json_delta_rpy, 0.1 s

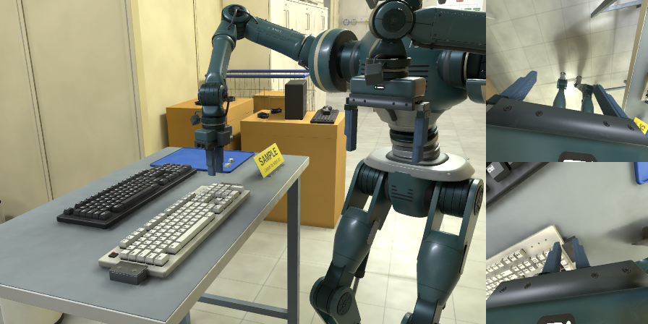R 391 -372 62, 0 0 -100, -99 -15 0, 23. L 490 170 228, 0 0 -100, 0 -100 0, 110. Base. Camera 1171 508 419, -68 -68 -28, -70 72 -3

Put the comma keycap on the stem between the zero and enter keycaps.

{"right": {"position": {"x": -17.2, "y": -21.1, "z": 0.0}, "rotation": {"roll": 0.1, "pitch": -0.1, "yaw": -5.7}}}
